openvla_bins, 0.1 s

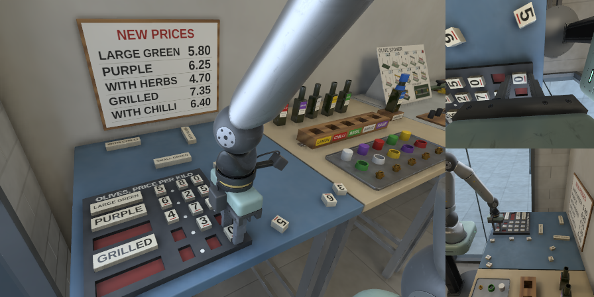R 19 162 483, -2 86 50, 46 46 -76, 36. Base. Camera 413, 2 -86 -50

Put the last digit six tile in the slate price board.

130 123 126 128 129 128 83 128 128 128
